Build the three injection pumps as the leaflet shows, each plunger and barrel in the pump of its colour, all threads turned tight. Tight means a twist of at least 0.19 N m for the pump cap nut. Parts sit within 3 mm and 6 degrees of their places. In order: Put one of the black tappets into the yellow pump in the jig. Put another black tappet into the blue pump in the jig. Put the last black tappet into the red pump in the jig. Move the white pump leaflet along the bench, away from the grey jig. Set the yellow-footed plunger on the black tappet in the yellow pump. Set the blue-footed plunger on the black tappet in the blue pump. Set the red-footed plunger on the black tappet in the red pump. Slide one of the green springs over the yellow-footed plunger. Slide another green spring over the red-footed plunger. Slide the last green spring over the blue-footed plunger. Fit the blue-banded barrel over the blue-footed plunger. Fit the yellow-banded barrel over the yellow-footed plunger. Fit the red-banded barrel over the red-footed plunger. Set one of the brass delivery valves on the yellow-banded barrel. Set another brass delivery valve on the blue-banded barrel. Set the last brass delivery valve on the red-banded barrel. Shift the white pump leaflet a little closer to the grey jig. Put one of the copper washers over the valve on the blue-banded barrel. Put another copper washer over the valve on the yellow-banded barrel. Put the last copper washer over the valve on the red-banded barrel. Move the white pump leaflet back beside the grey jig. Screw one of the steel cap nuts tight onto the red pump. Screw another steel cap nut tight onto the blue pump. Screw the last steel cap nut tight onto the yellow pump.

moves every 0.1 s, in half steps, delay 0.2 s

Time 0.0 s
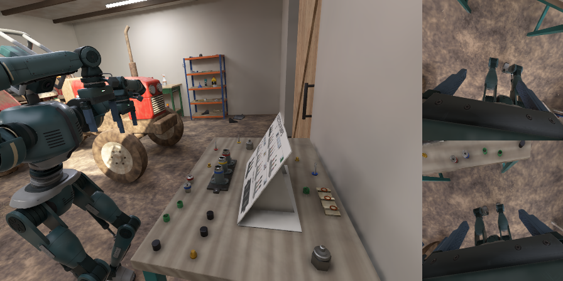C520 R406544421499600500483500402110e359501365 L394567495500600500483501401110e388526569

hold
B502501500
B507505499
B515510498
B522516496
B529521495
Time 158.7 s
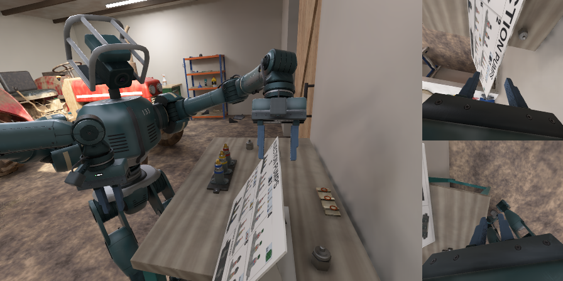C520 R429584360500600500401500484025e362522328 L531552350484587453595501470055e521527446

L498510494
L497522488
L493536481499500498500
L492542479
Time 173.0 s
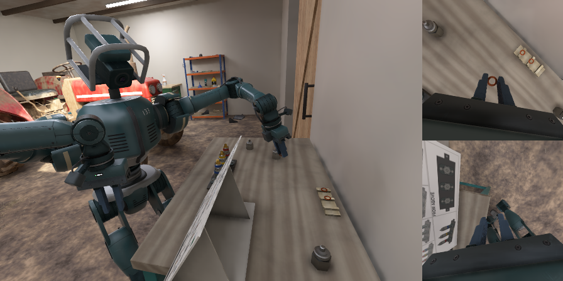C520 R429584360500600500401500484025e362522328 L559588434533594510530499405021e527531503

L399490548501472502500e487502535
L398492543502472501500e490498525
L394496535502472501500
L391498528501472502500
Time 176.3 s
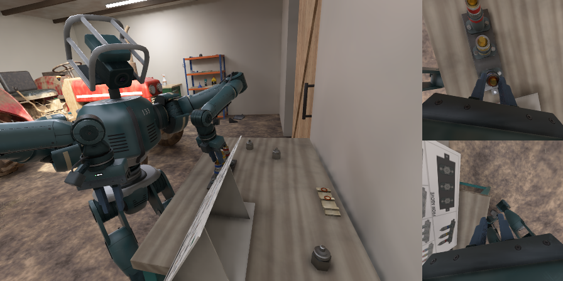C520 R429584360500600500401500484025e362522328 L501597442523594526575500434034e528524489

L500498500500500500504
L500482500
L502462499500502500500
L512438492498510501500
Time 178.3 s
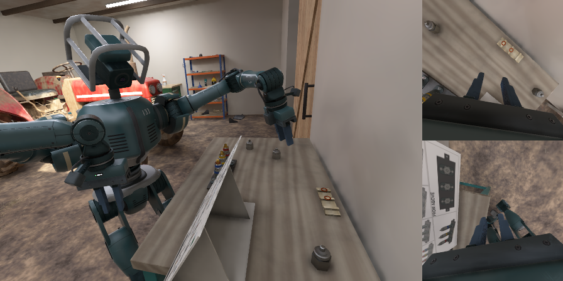C520 R429584360500600500401500484025e362522328 L567570409528596505515501401038e528523480

L581556455500526500500
L572566460500526500500
L565576464500526500500
L556588468498526501500
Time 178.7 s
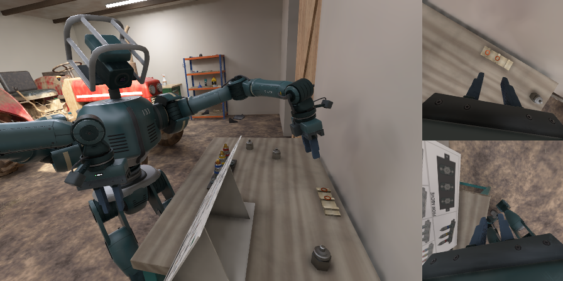C520 R429584360500600500401500484025e362522328 L582581401527596500498501400038e529530467

L543596474498524501500
L530600481500524500500
L517598487500524500500
L509580493500518500500
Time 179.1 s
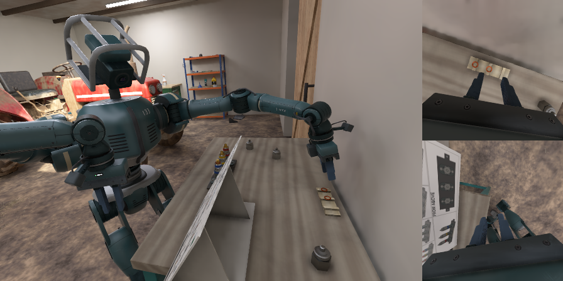C520 R429584360500600500401500484025e362522328 L591600396525597495480500402038e529542457

L503556497500510500500
L499530498
hold
hold
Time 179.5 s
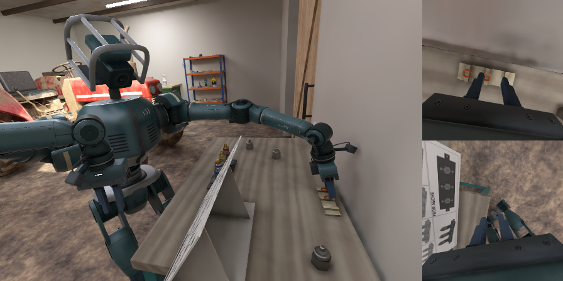C520 R429584360500600500401500484025e362522328 L593613395524597493471500404038e528550454

hold
L502506506
L504514514
L504520515
L503520512498500499500
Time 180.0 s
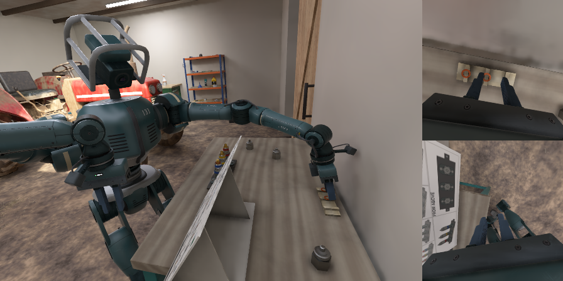C520 R429584360500600500401500484025e362522328 L593614397525597493471500404038e529550455

L502520508
L504516505500500500479
L502510501
hold
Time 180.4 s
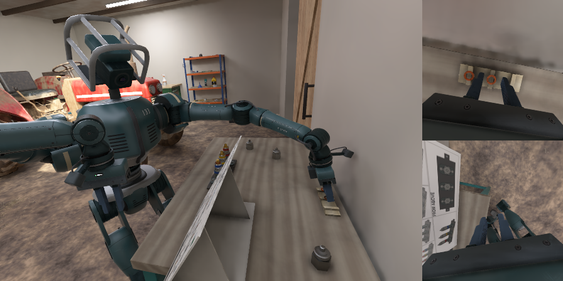C520 R429584360500600500401500484025e362522328 L594618399525596492471500404038e529552457

hold
hold
hold
L500496500
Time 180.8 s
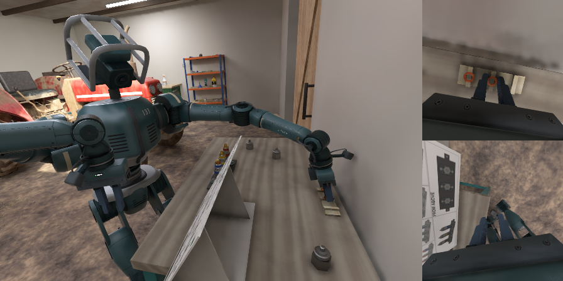C520 R429584360500600500401500484025e362522328 L594619399525597492471500404021e529552457

L501480504500496500500
L501460510500488500500
L496438532500470500500e510456535
L488426553500454500500e511438555
L469428569499446502500e510440576
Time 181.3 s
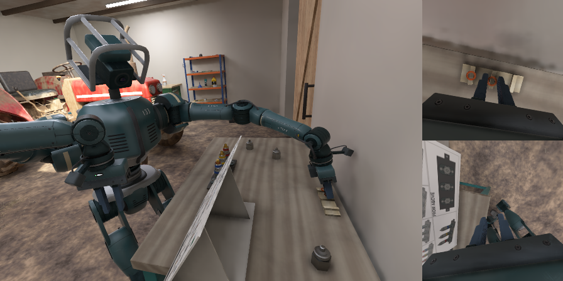C520 R429584360500600500401500484025e362522328 L594613400526597494478500403021e530547461

L450438576499444502500
L436448578501442502500
L430456577501442502500
L423464575501444502500
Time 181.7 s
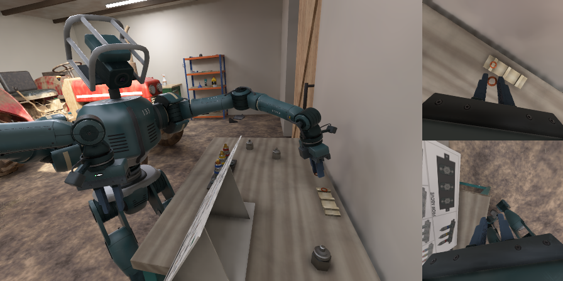C520 R429584360500600500401500484025e362522328 L584597417526596505523499403021e532536479

L419468574501442502500
L414474573501442502500
L414478571501442502500e485494566
L411480570501442502500e483498565
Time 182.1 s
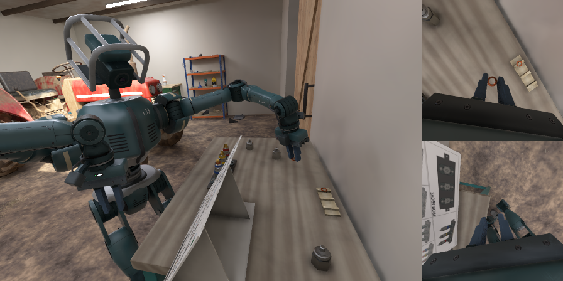C520 R429584360500600500401500484025e362522328 L567590433522597515560499420021e529533496

L406484567501442504500e483506559
L406488565501442504500
L405490563501442502500
L402492560501442502500
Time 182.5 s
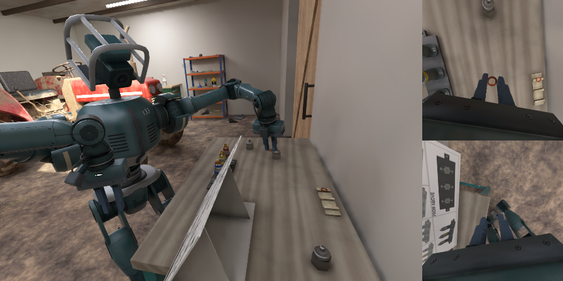C520 R429584360500600500401500484025e362522328 L548587447513597522588499452021e525534509

L400494559501442502500
L398498553501442504500
L399502546501442504500
L396508535502442501500
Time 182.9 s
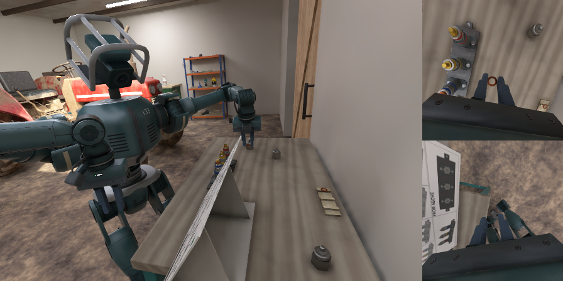C520 R429584360500600500401500484025e362522328 L527586459503597525600499493021e520540521

L402514521501448502500
L431524505501464504500
L465530493501480504500
L486522494501492502500
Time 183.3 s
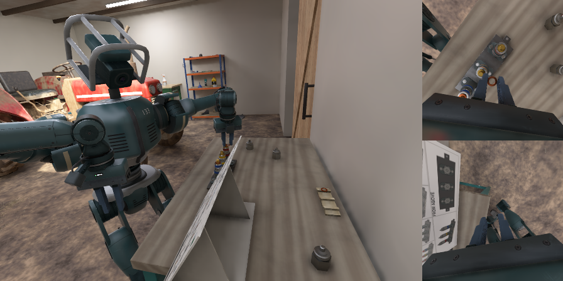C520 R429584360500600500401500484025e362522328 L509588464494597524597499526021e517544526

hold
L500500500
hold
hold
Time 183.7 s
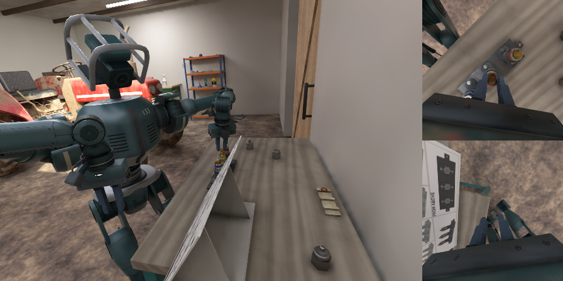C520 R429584360500600500401500484025e362522328 L506592463492597525595500531021e518544525

hold
L500502500
L500508500
L500510500
L500512500
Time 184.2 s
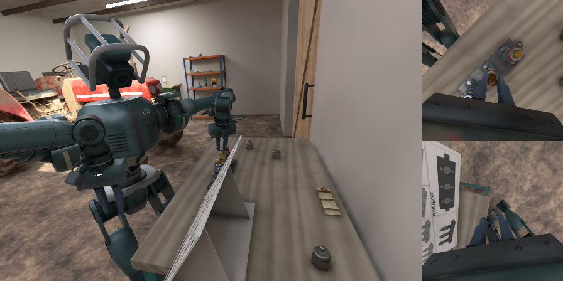C520 R429584360500600500401500484025e362522328 L506592463492597525595500531021e518544525

L500512500
L500512500
L500512500
L500510500
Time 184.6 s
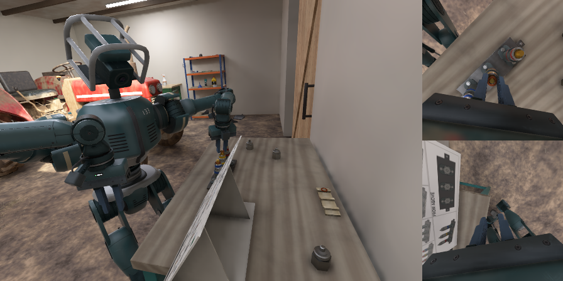C520 R429584360500600500401500484025e362522328 L506595463492597525595500531021e518545525

L500508500
hold
L500502500
hold
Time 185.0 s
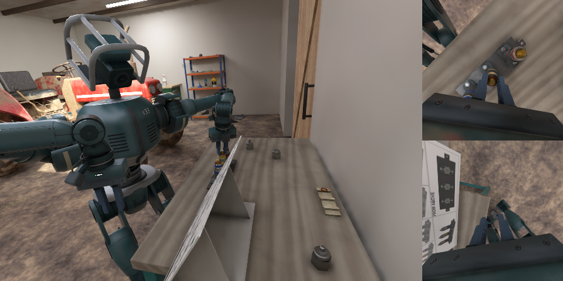C520 R429584360500600500401500484025e362522328 L506597463492597525595500531021e518545525

hold
L500500500500500500513
hold
hold
hold
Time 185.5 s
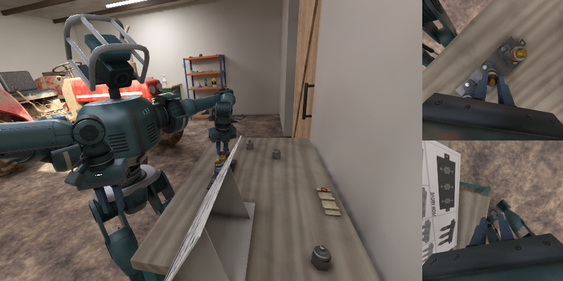C520 R429584360500600500401500484025e362522328 L506597463492597524595500531027e518545525

L500492500
L500474500
L519464503500510500504
L556464507498530499500
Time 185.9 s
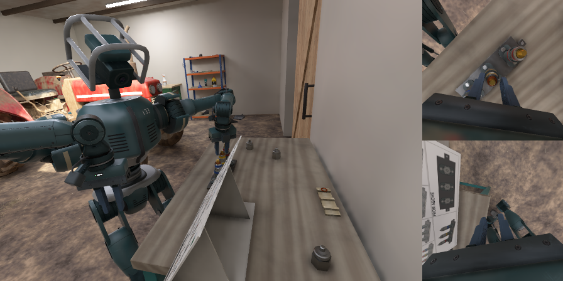C520 R429584360500600500401500484025e362522328 L506594463492597524595500531034e518545525

L585474501498548499500
L600486485498556499500e506482486
L602494470498558501500
L605498459498560499500
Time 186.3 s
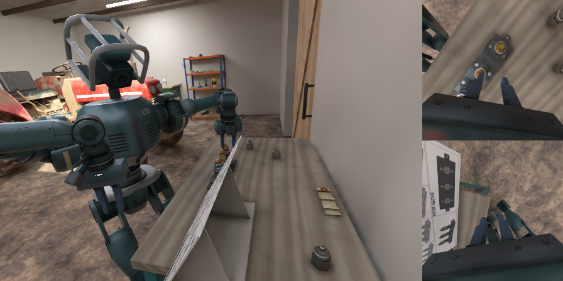C520 R429584360500600500401500484025e362522328 L521589463499597524600500502038e518544525

L601504454498558499500
L600508450498558499500
L597510446498560499500e520474453
L595510445498560499500
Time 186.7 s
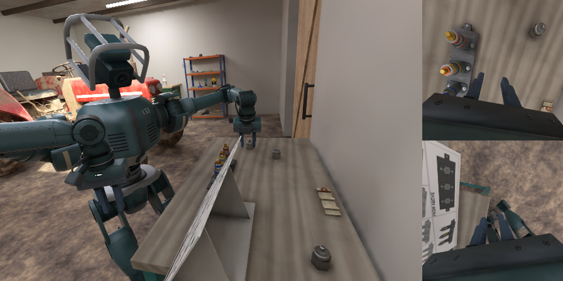C520 R429584360500600500401500484025e362521328 L540588455507597521594501465038e523539517

L594512441498558499500
L593516439498558501500
L591518438498560501500
L590520436498560501500
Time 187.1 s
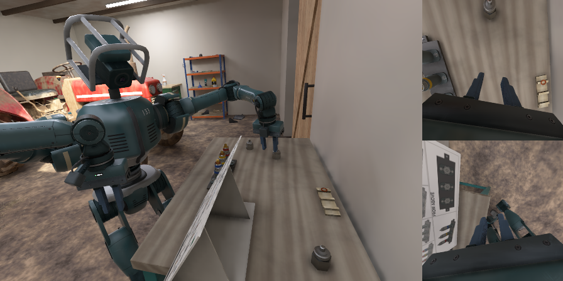C520 R429584360500600500401500484025e362522328 L563591442515598514567501425038e527535505

L587524432498558501500
L583528432498558501500e513504420
L578532431498558499500
L575536425498560499500
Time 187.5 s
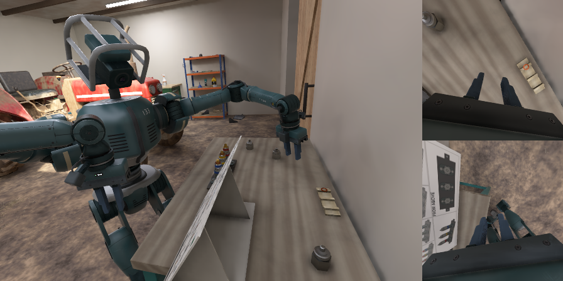C520 R429584360500600500401500484025e362522328 L579595430517598507534501406038e531535489

L564546424500558500500
L548556425500556500500
L528560436500548500500
L510552460500532500500
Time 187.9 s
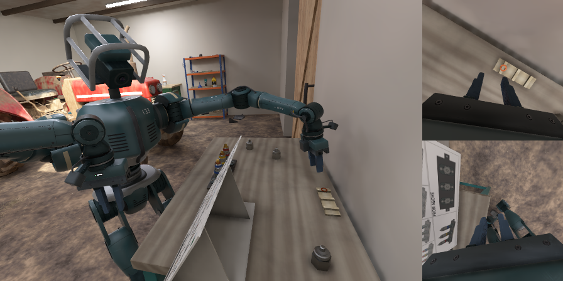C520 R429584360500600500401500484025e362522328 L594603415518598499492500400038e531543467

L499538480500516500500
L498518492
hold
L500500500
